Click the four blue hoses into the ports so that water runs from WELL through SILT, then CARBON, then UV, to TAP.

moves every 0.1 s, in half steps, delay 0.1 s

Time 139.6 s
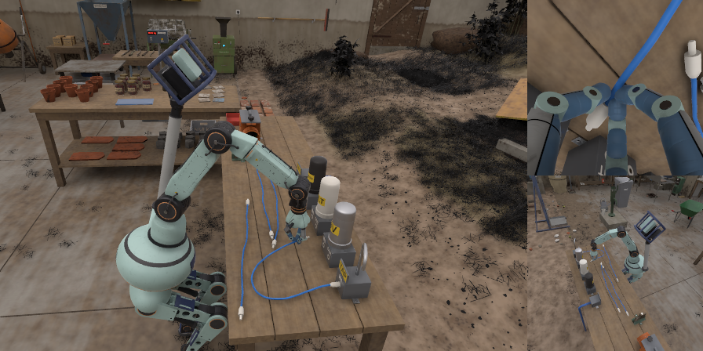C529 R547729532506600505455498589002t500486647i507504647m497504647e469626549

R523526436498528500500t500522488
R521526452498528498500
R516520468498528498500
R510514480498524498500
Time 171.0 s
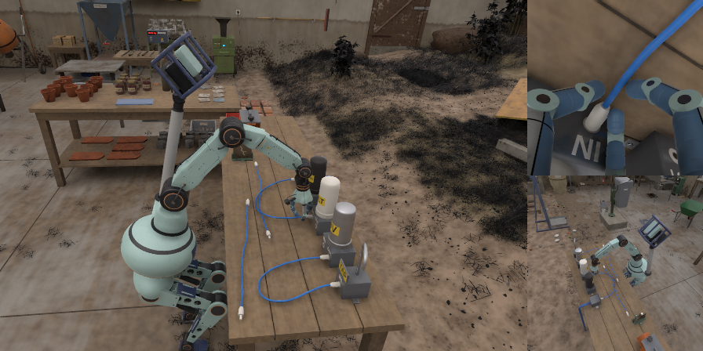C529 R557737587508600501489500599026t500480647i518510646m482511645e477633579

R484474494500526500500m487504501
R472462490500540500500
R456460484502548502500m501500501
R446462479502552500500m507498500
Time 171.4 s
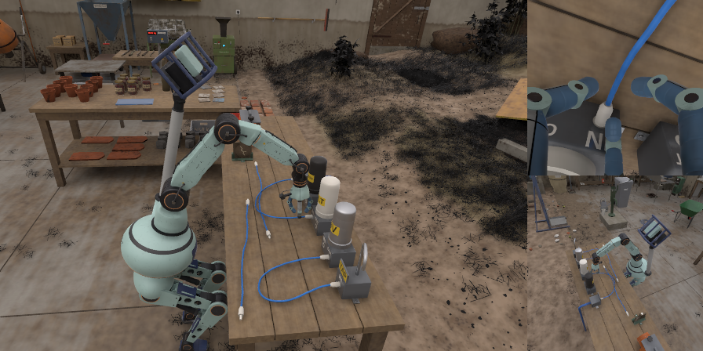C529 R552730585508600500512499599043t500473647i523513647m468516646e472629578

R440474475502556500500m508498500
R434486471502556500500m506498500
R434498469502556500500
R434506471502556500500
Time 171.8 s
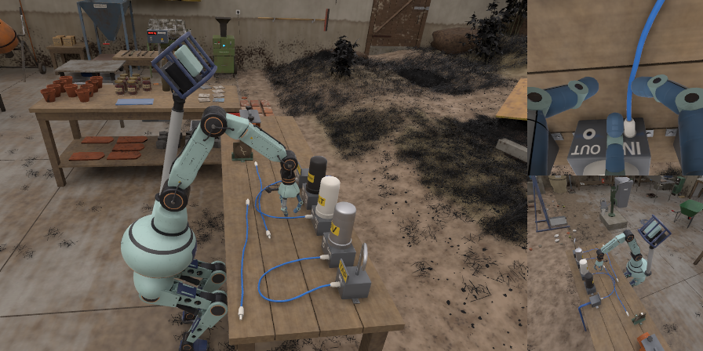C529 R541726580509600499547497588038t500473647i523513647m476514647e460621576

R434512471502556502500
R434518471502556502500
R438522475502554500500
R446520479502552500500
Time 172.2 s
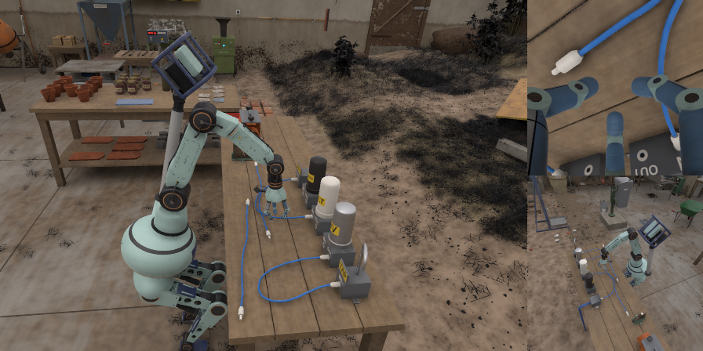C529 R524729573508600497582495557037t500473647i523513647m477513647e450617575

R460516482500544500500
R474514488500534500500
R484508494500522500500
hold
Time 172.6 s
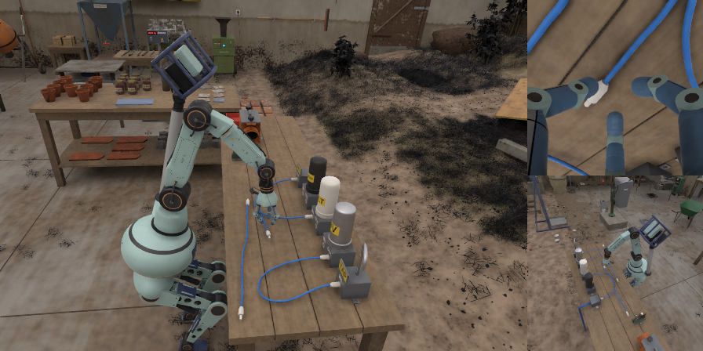C529 R516732570507600496595494530037t500473647i523513647m477513647e445615575

hold
R502500500500500502500
hold
hold
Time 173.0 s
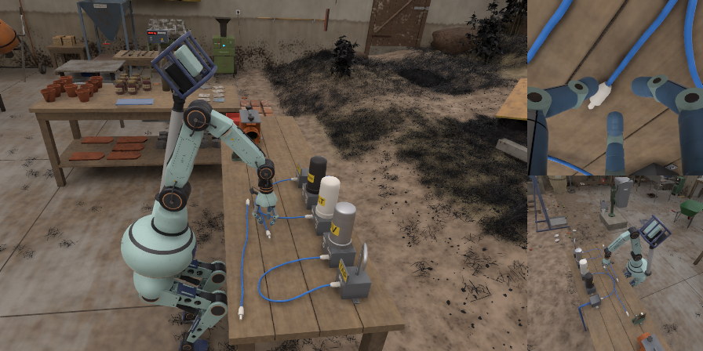C529 R516732570507600495596495528037t500473647i523513647m477513647e445615575

R502512498
R506524496500502500500
R508528498500504500500
R506528498
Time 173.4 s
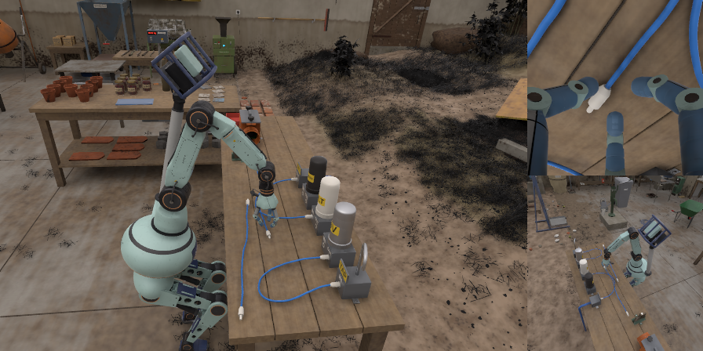C529 R517735569506600495596495527037t500473647i523513647m477513647e448616575

R504528498500502498500
R502528498500504500500t500505500i496498500m505497500
R500524500500504500500
R500520500t500505500i496498500m505497500
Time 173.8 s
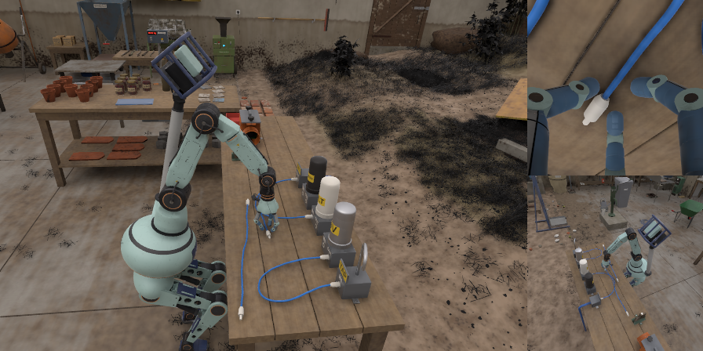C529 R518742569506600495597495525033t500476647i521512647m479512647e452618575

R500512500t500505500i496497500m505497500
Rt500505500i496497500m505497500
R500504500t500505500i496497500m505497500
Rt500505500i495498500m505497500
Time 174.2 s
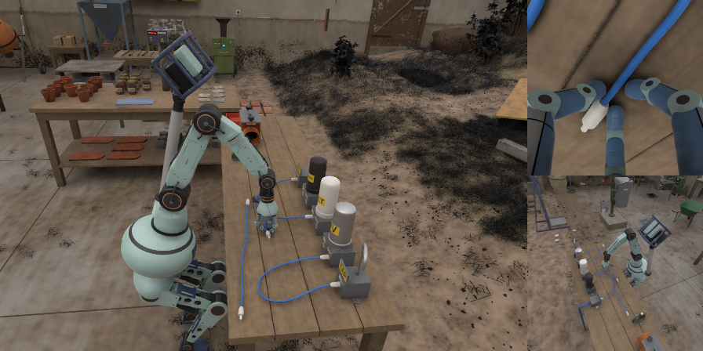C529 R518744569506600495597495524022t500481647i517510647m484509647e454619575

Rt500505500i496498500m505497499
R502506500t500505500i496498500m505497499
Rt500505500i495497500m505497500
Rt500506500m505497500
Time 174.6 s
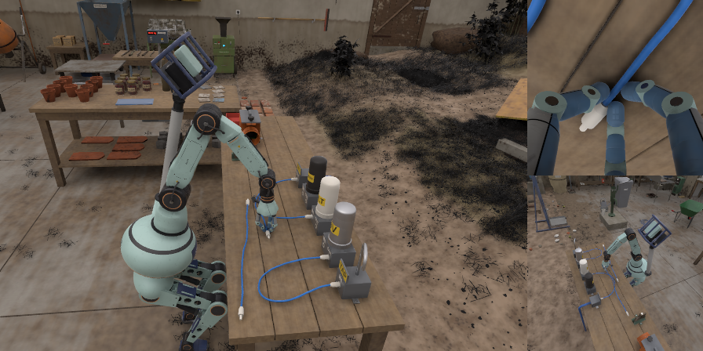C529 R518744569506600495597495524012t500485647i513508647m490507647e454619575

R502508500t500507499i494497499m505496499
Rt500502499i493496499m506495499
R502510500i497498499m506495499
Rm506494498
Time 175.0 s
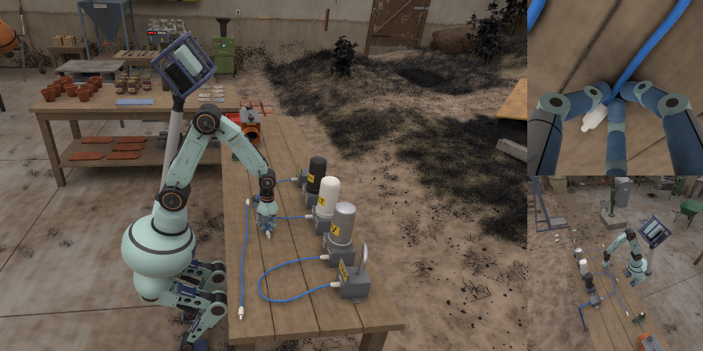C529 R518743569506600495597495524009t500485648i512507648m493506648e454619575

Rt500505498i495497497m504496497
Rt500510496i489494494m509493493
Rt500514494i485491491m514490490
Rt500515494i484490491m516489489
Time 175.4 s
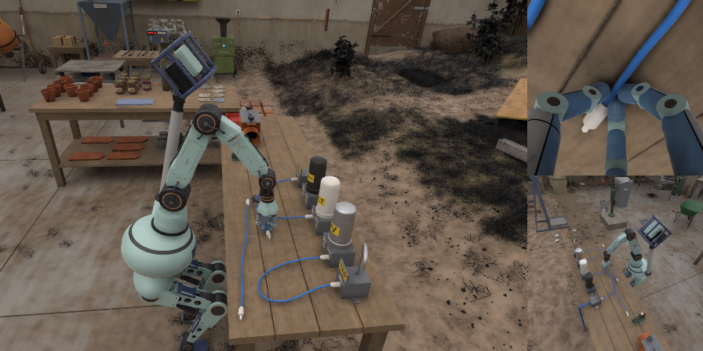C529 R518743569506600495597495524006t500486647i508506647m494505648e454619575

hold
Rt500518491i483488488m520486485
R502500500500492498500t500529481i470480472m533478468
R504490500500480498500t500540467i460475450m542473445
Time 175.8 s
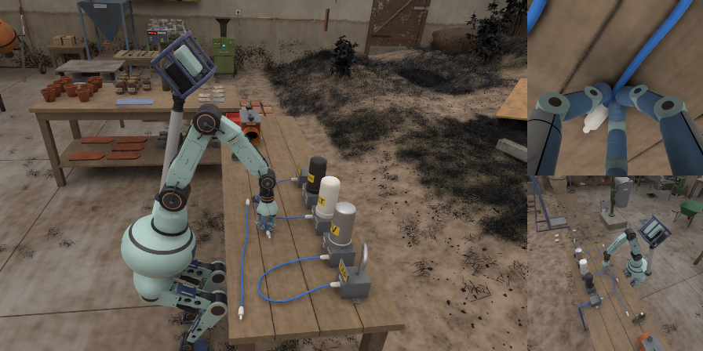C529 R518743569506600495597495525003t500487647i506506646m495505647e454619575

R504474498500468500500t500539469i460475452m541474448
R506462498498458500500t500534475i464477462m537476458
R516462498498452500500t500529481i469480471m532479468
R526468498498450500500t500524486i475483479m527482476
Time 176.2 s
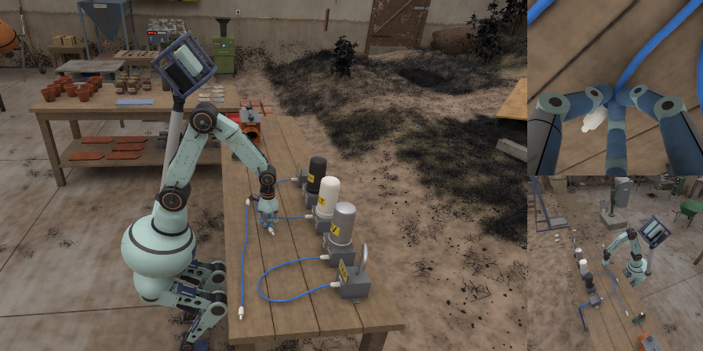C529 R519739568507600496589495545002t500488647i506506646m496504647e451617575

R532478498498452500500t500522488i477485482m524484479
R536486498498452500500
R540492498498450502500t500522487
R542498498498450502500
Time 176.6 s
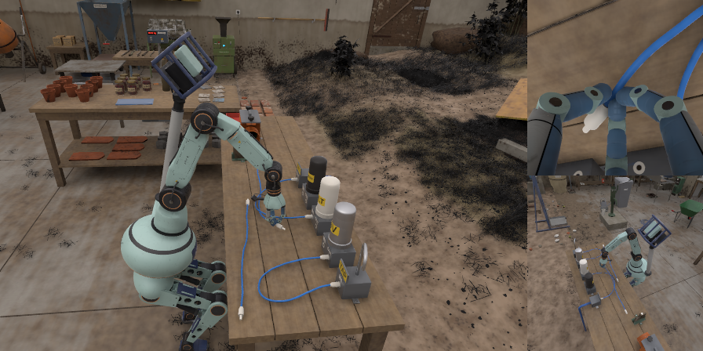C529 R526733568508600498563497578002t500487647i506506646m496505647e452618574

R542504498498450500500
R542506498500450500500
R542508498500450500500
R542508498498452500500
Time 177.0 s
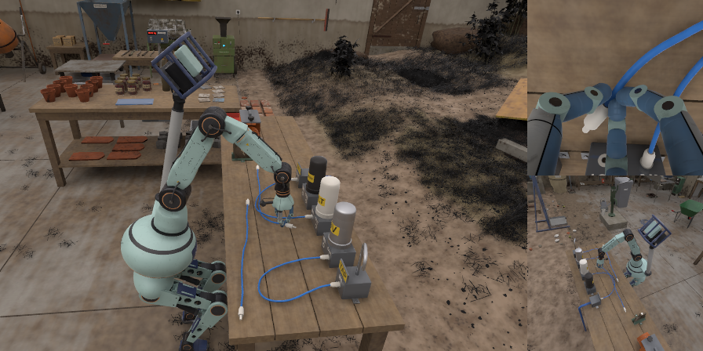C529 R535734568508600500530498595002t500487647i506506646m496505647e459621574

R540508500498452498500i477484481
R538508500498452498500
R532506498498460500500
R524504498498472500500
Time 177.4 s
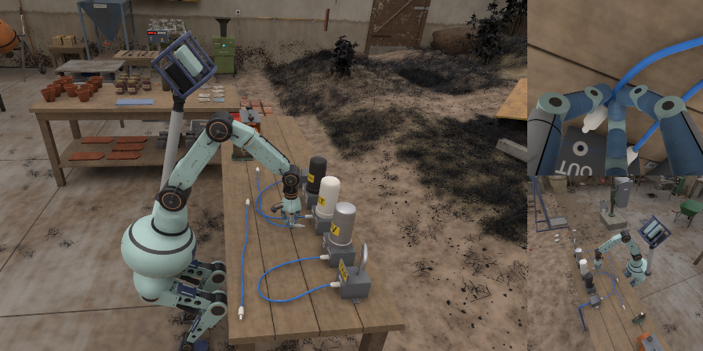C529 R544736567508600501495500600002t500487647i506506646m496505647e466625573

R512502500500484500500
hold
hold
R500500500
hold
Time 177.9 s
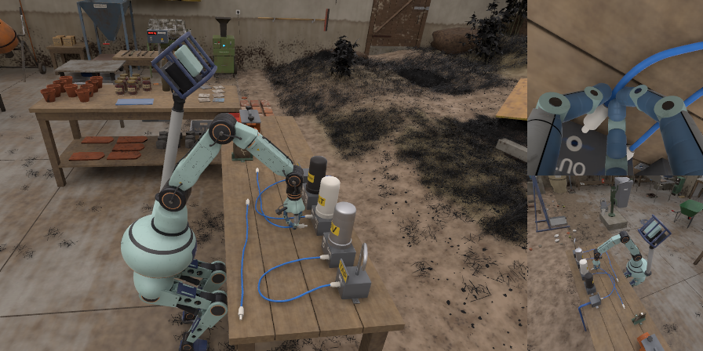C529 R546736567508600501485500599002t500487647i506506646m496505647e469627573

hold
hold
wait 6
R510498500500498502500
R522496500500496502500
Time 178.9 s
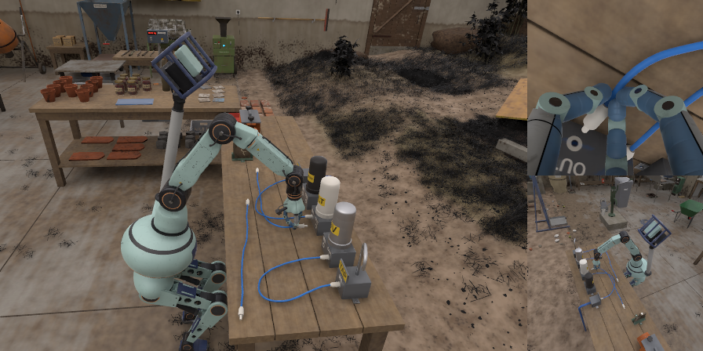C529 R546736567508600501485500599002t500487647i506506646m496505647e469627573

R528496500498496502500
R526496502498496504500
R526498502500496504500
R524502502500496502500
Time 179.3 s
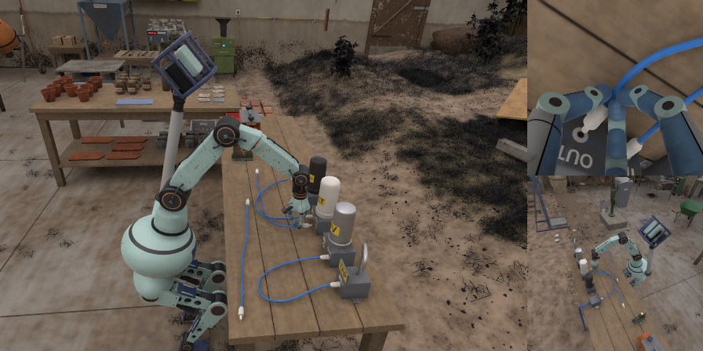C529 R552735567505600501482500598002t500487647i506506646m496505647e473630572

R518504504
R512506504
R510506504500500500500
R508508504
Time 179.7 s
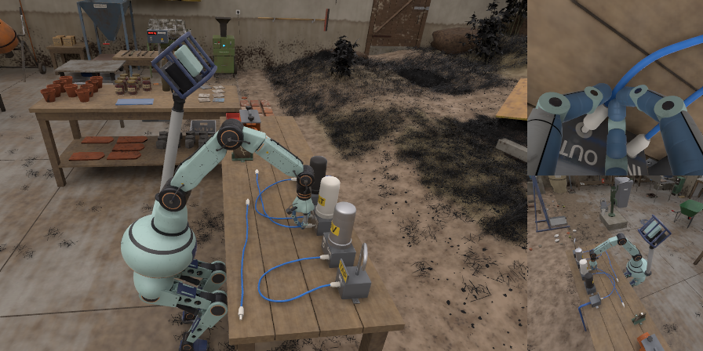C529 R556736568504600501481500598002t500487647i506506646m496505647e477633572

R506508504
R506506502
R510500502
R514496500
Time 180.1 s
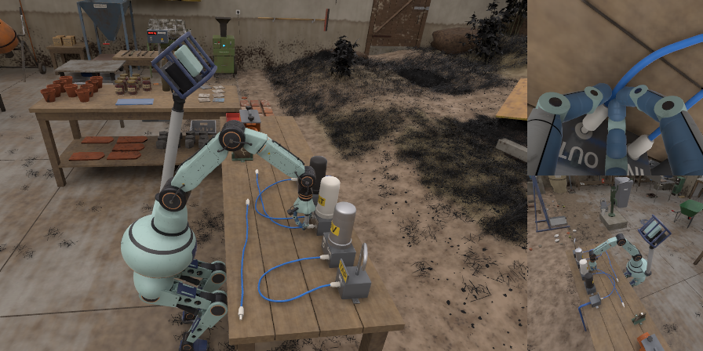C529 R557737569504600501481500598002t500487647i506506646m496505647e478634573

R518496500t500526484i473482476m529481473
R522498502t500530480i469479470m533479467
R522500504t500533476i465477464m536477460
R524500504t500536472i462476457m538475453
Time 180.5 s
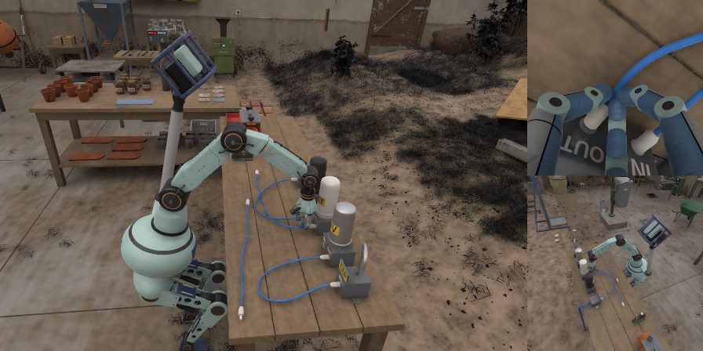C529 R559737569503600501481500598002t500488647i506506646m497505647e480636573

R530498504t500539468i460474451m540474447
R532498504t500540467i459474448m541474444
R526500502
Rt500539467
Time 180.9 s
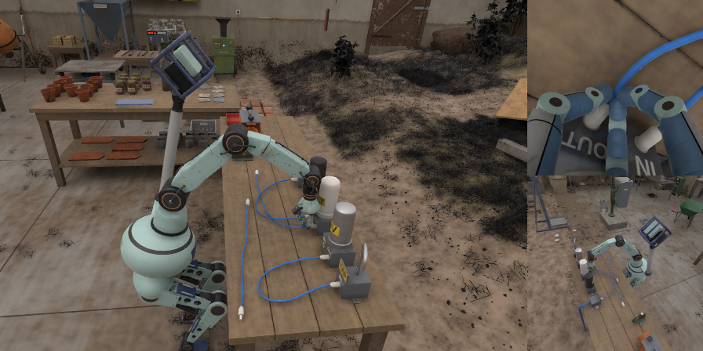C529 R561737569502600501481500598001t500488646i506506646m497505646e482638573

hold
hold
R518500502
R512498502
R506500500
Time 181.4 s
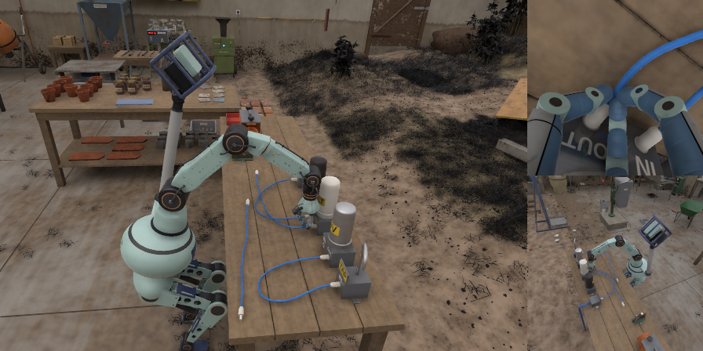C529 R561737569502600501481500598001t500488646i506506646m498505646e482638573

R502500500
R498498500
R494498500t500539468i459474449m540474446
Rt500530478i467478465m532479463
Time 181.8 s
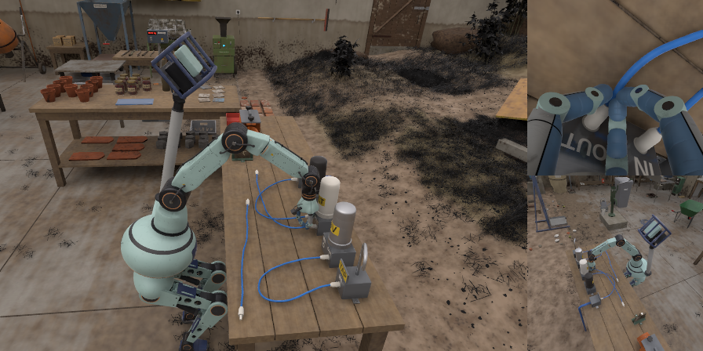C529 R560737569504600501481500598001t500488646i506506646m497505646e481636573

Rt500510493i489491490m509492489
Rt500494500i508502500m488504500
R498496500t500492501i511504501m485506501
Rt500493501i513504502m484505502
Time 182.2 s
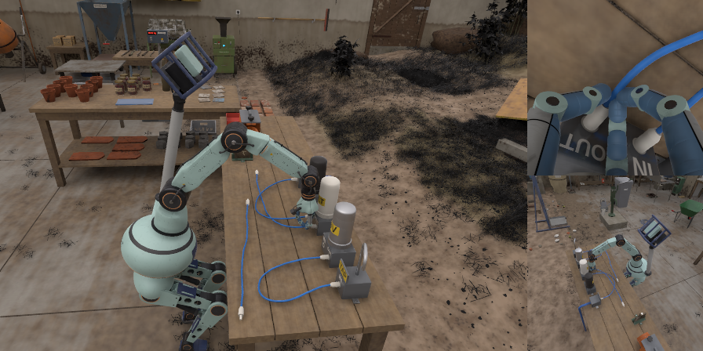C529 R560737569504600501481500598003t500487646i507506645m497505645e480636573

Ri511503502m489504501
Rt500499500i503501501m497501501
Ri499500500
R498496502500496500500t500494500i504503500m493503500
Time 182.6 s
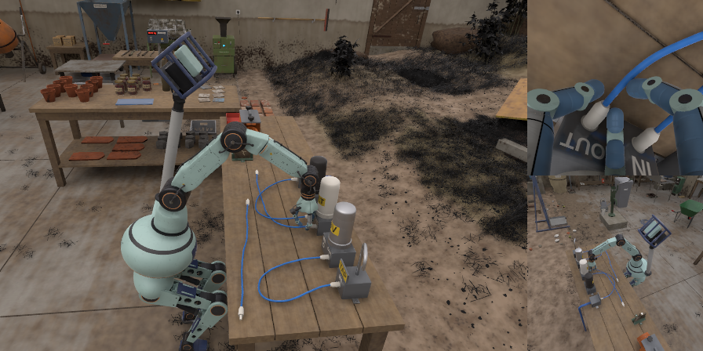C529 R560736569504600501480500598026t500479647i519510647m482511646e480635573

R492488506500486502500m492504500
R480476512502478502500m495503500
R470466522502474500500m499501500
R462462538502474500500
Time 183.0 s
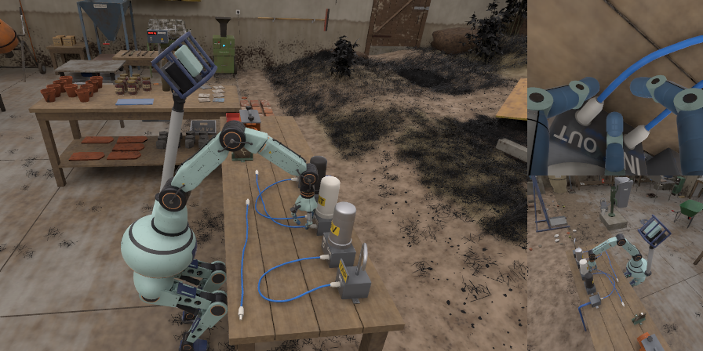C529 R558734570503600502472499596037t500474647i522513647m476514647e478634573

R457464558500474502500
R455472576500472502500
R455484592502472500500m501500500
R457492602502474500500
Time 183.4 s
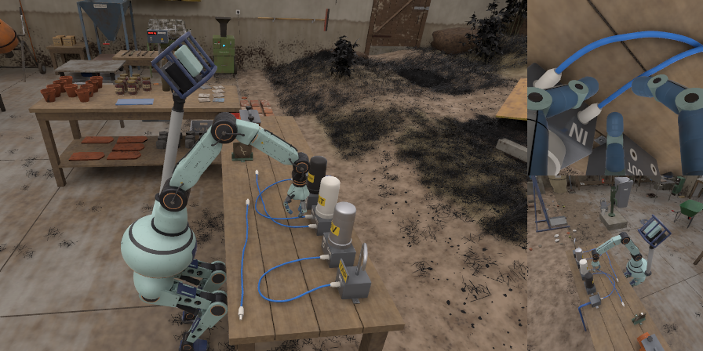C529 R549726582503600503453499588038t500473647i523513647m476514647e469627577

R457498606502474502500
R457500606502474502500
R459500604502474502500
R459500606502474502500
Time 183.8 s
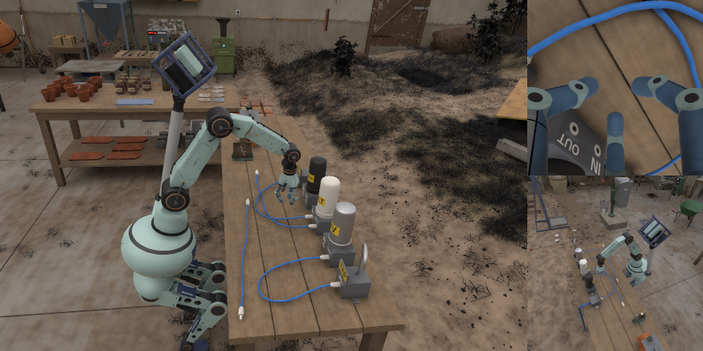C529 R539725605502600504436498577037t500473647i523513647m477514647e463624582

R459500606502474502500
R459500606502474502500
R457500606502472500500
R457502606502472500500
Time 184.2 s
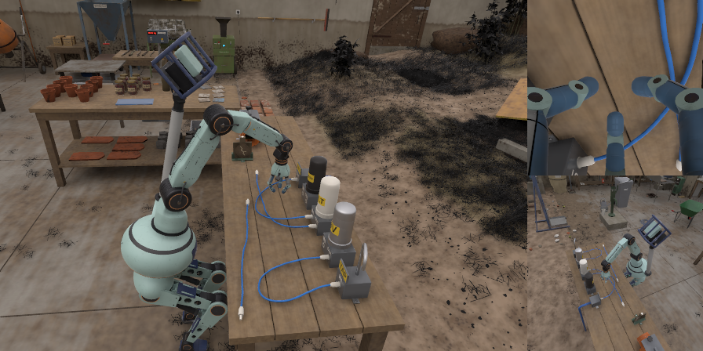C529 R530725628500600504422497563037t500473647i523513647m477514647e462624589

R459500606504474502500
R459500606504474502500
R459502604502474502500
R457504606502474500500
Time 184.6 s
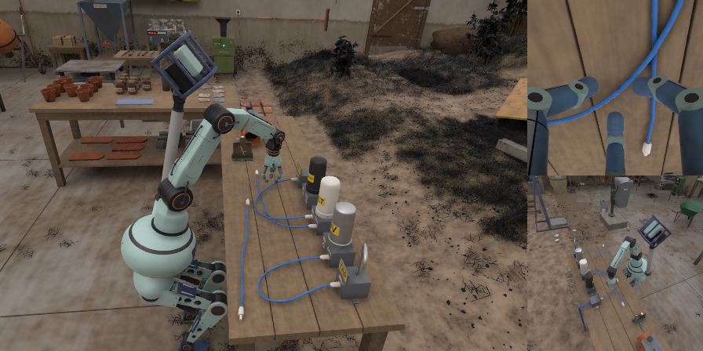C529 R521725652499600505411496546037t500473647i523513647m477514647e462626597

R457510604502474500500
R459516598502472502500
R463520588504472502500
R469522574504474500500
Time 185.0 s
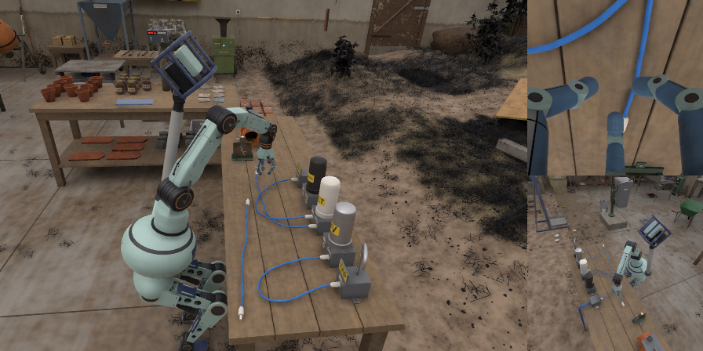C529 R512727674497600505404496526037t500473647i523513647m477514647e463632609

R475522558502474500500
R482518542502474502500
R488512528502474502500
R494506514502480500500
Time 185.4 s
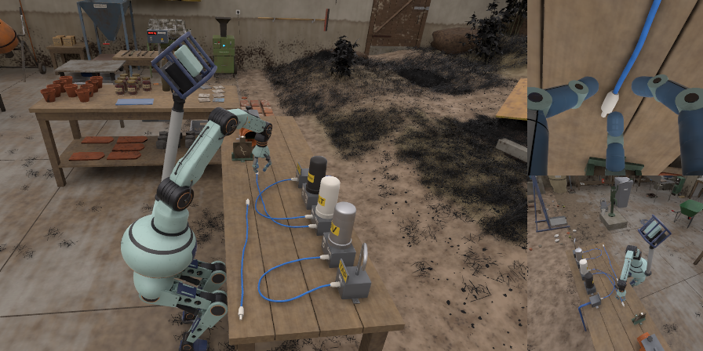C529 R506732688495600505400495507037t500473647i523513647m477514647e464637617

hold
R498500500
hold
R500500500
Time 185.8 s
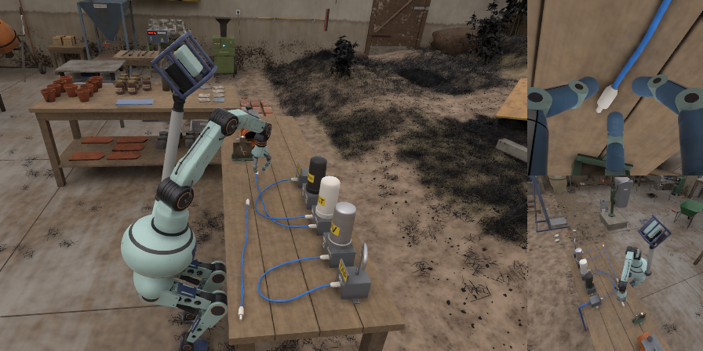C529 R505733690495600506400495498037t500473647i523513647m477514647e464638619

R498506502
R492516502500498500500
R488524504500496500500
R490528504
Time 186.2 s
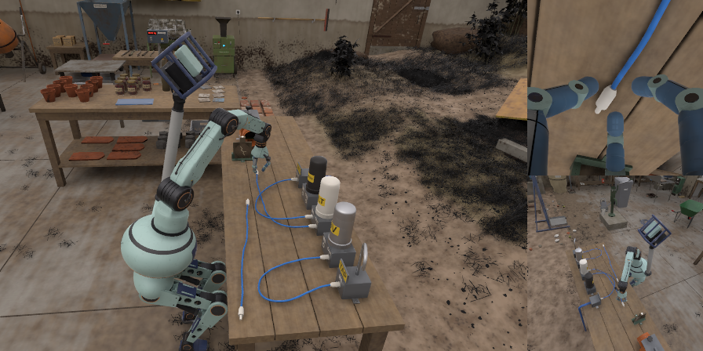C529 R504734690495600506400495497037t500473647i523513647m477514647e464639619

R492528502500498500500
R494528502500496500500
R494526502t500506500i495497500m504497500
R496524500500498500500
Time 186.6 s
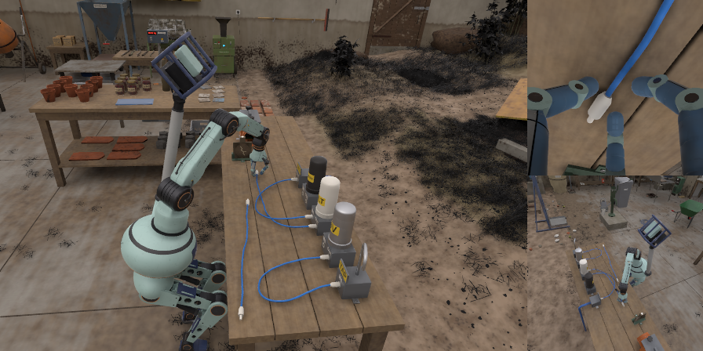C529 R502740691495600506400495494037t500473647i523513647m477514647e465640621

R500516500500498500500t500506500i495497500m505497500
R502508500t500506500i495497500m505497500
Rt500505500i495497500m505497500
R498506500t500505500i495497500m505497500
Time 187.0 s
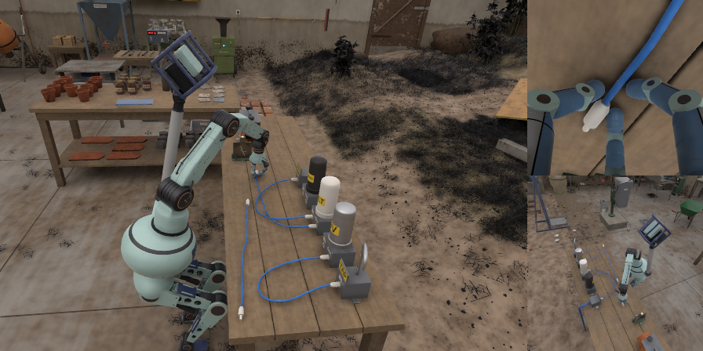C529 R502743691495600506400495493026t500480647i518511647m481511647e465641622

Rt500505500i495497500m505497500
Rt500505500i495497500m505497500
Rt500506499i495497499m505497499
R496508500500500502500t500507499i494496499m506496499
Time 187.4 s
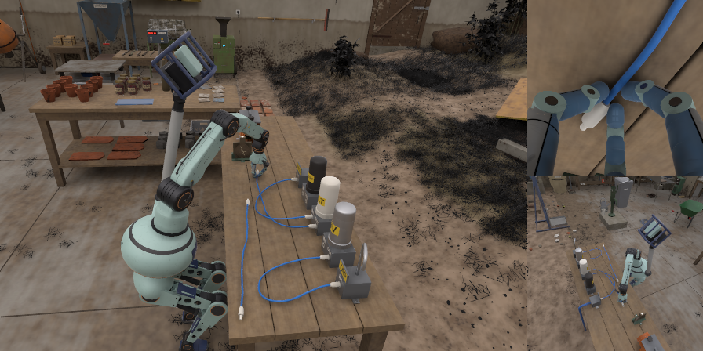C529 R502743691495600506400496493014t500485647i513508648m487508647e465641622

R498510500t500503499i493496499m506496499
Rt500502499m505495499
Ri493495499m505495499
Ri497498498m505495499
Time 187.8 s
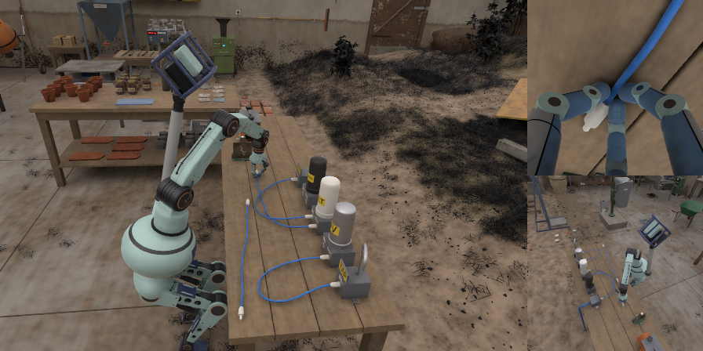C529 R502743691495600506400495493009t500486648i510506648m492507648e465641622

Rm505495499
Rm505495499
R498510500t500505498i494496497m504495497
Rt500509496i489493494m509493493
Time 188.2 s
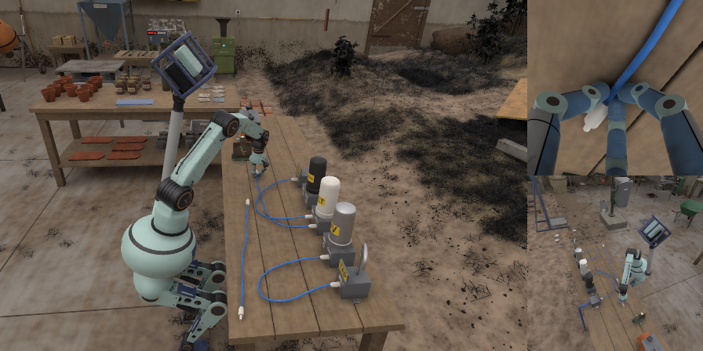C529 R502743691495600506400495493006t500485647i510506648m495505648e465641622

Rt500513494i484490491m513490490
Rt500513494i484490490m515489489
Rm513489490
hold
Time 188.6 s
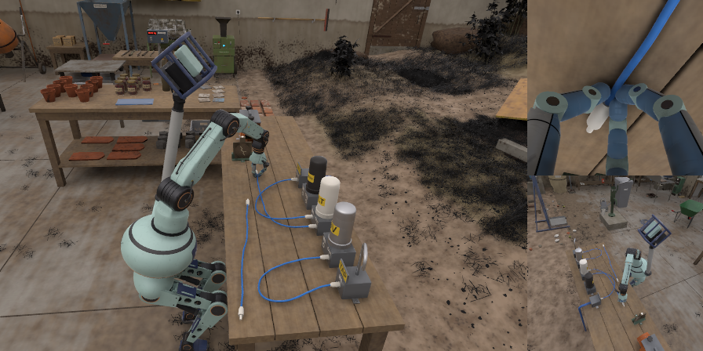C529 R502743691495600506400496493004t500486647i508504647m497505647e465641622

R498504498500504502500t500523487i473485479m524482478
R498496498500514502500t500534476i461478459m536475458
R500480494500526500500t500540468i456475446m540473445
R502460490500536498500t500537470i458476450m539474449
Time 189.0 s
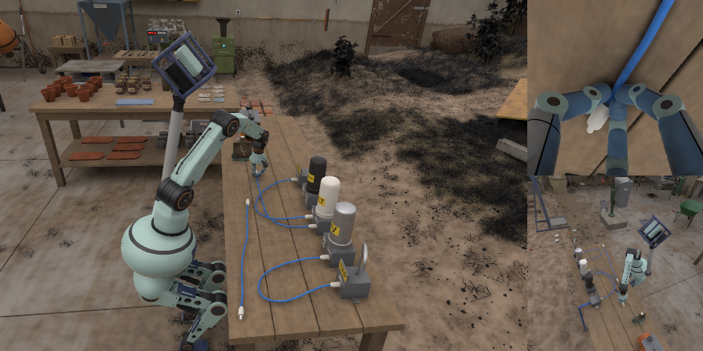C529 R502743691495600506400495498002t500487647i508504647m498505646e465641621

R508444480498542498500t500533476i461478459m535476459
R518436464498544500500t500528481i466481468m530479468
R529444448500542500500t500523487i472484477m525482477
R541462432500542498500t500520488i474485480m522483480
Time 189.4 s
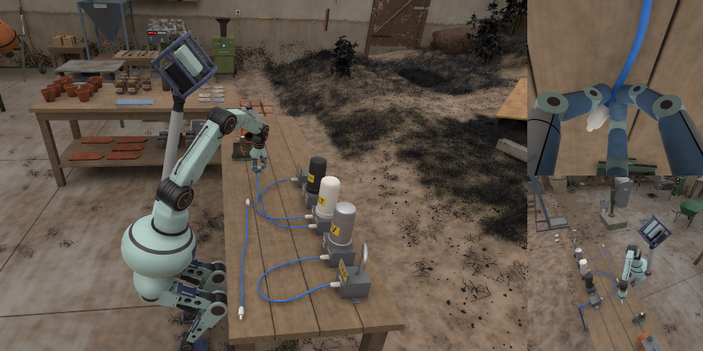C529 R504732686498600507404496527002t500487646i508504647m498505646e462635615

R551480421498542498500
R555494419498544498500t500521488
R557502417498544498500
R555504419498542498500
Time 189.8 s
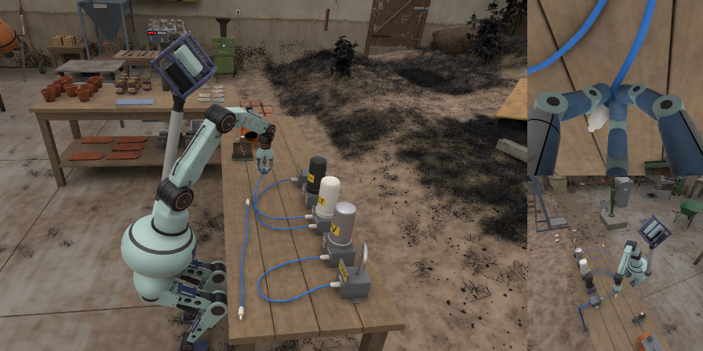C529 R514727670501600507418497557002t500487647i508504647m498505646e462629605

R553506421498542498500
R553510419498542498500
R553514421498542498500
R551520425498544498500
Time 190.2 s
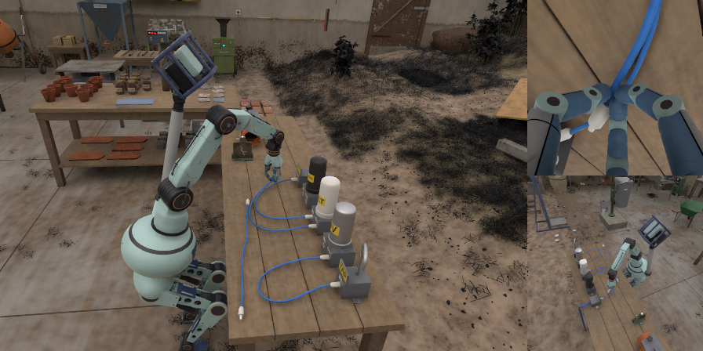C529 R525728654504600506436498577002t500487647i508504647m498505646e464628598

R543526436498544498500
R534528450498542498500
R524524464498538498500
R516516478498532498500
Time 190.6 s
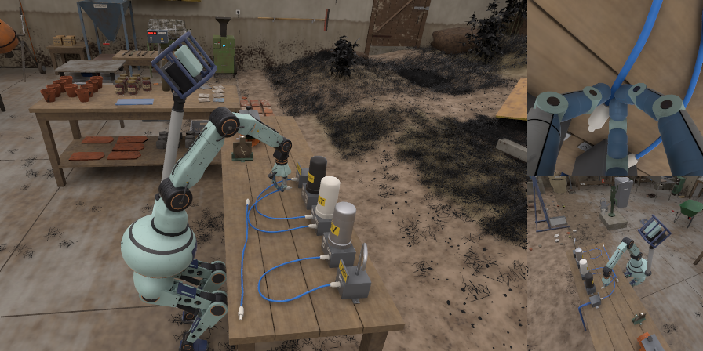C529 R536733638506600503469499595002t500487647i508504647m498505646e468630595

R508510488500522498500
hold
hold
hold
